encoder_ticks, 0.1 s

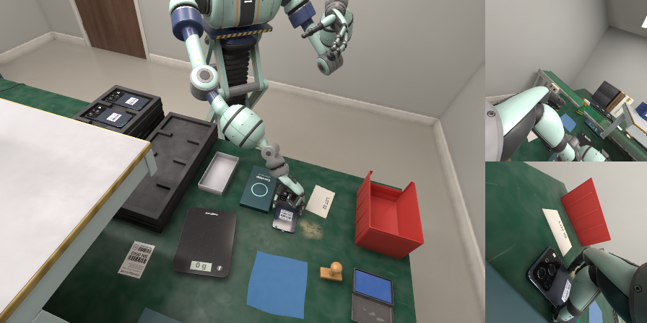R joints 62 13 -85 41 42 -26 -4, 755 -131 14, 37 -34 -87, 69 73 0, 50, tips 14 3 125, 15 91 126, 6 45 63, -10 43 56. L joints 40 22 -14 137 46 -89 89, 487 61 459, 17 -88 -44, -98 -19 0, 96, tips 15 12 123, 21 -106 124, 4 -106 125, -13 -107 122. Torso joints 449. Camera 1102 -531 789, -58 34 -74, 44 89 6
2755,2191,1077,2517,2529,1751,2005,50,14,3,125,15,91,126,6,45,63,-10,43,56,2508,2297,1893,3611,2573,1034,3056,96,15,12,123,21,-106,124,4,-106,125,-13,-107,122,449

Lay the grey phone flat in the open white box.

2759,2201,1080,2538,2521,1739,2014,35,16,18,125,16,76,126,6,45,63,-10,42,56,2508,2297,1893,3612,2572,1034,3057,96,15,12,123,21,-106,124,4,-106,125,-13,-107,122,449
